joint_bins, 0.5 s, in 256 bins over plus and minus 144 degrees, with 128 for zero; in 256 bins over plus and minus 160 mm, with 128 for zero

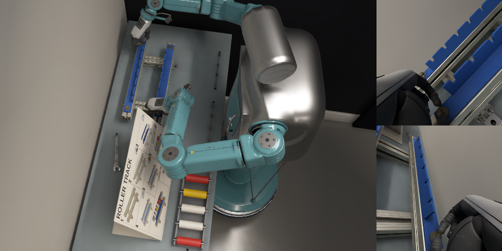R joints 33 45 -15 77 72 -70 -45, 525 -380 860, -1 -1 -100, 72 69 -1, 2, tips 18 34 106, 18 58 107, 7 44 71. L joints 79 11 -106 105 31 -78 97, 427 -34 861, -1 -1 -100, -98 19 1, 9, tips 18 -30 106, 19 -63 108, 7 -44 64. Torso joints 327. Base. Camera 338 710 2365, -2 -42 -91, -100 -4 4

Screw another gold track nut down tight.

120 116 135 146 79 119 190 1 127 126 130 128 129 130 128 128 125 119 112 139 106 135 99 160 21 128 128 128 128 128 128 128 128 134 128 128 128 128
